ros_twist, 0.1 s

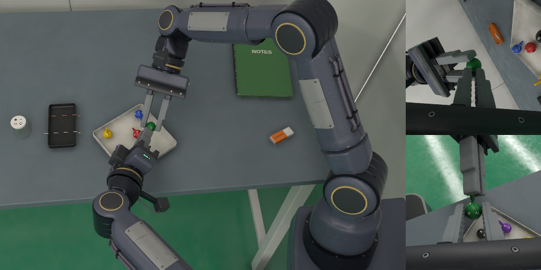R 454 -409 144, 31 71 -63, 94 -35 7, 22. L 470 -376 151, -34 -90 -26, 56 3 -83, 5. Camera 506 208 1091, -14 -52 -84, -99 13 9

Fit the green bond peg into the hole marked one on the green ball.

right_twist: {linear: {x: 0.000, y: 0.000, z: 0.000}, angular: {x: 0.00, y: 0.00, z: 0.00}}
right_gripper: {position: 0.000}
left_twist: {linear: {x: -0.013, y: -0.029, z: -0.006}, angular: {x: 0.00, y: 0.00, z: 0.00}}
left_gripper: {position: 0.000}
